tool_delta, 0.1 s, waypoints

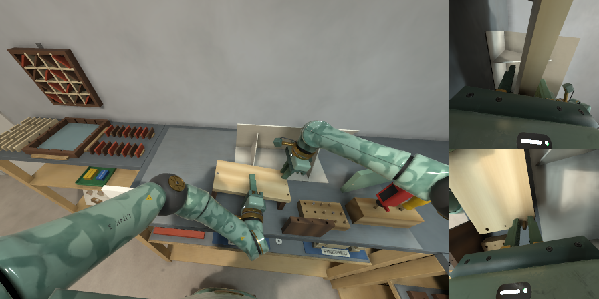R 235 516 373, -18 98 2, 8 0 100, 17. L 98 518 340, 8 0 100, 16 -99 -1, 36. Base. Head 5 46. Camera 627, 0 72 70, 100 0 0

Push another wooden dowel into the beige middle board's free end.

R499504477500500500500 L500500500499500499500 B500500500 E498500
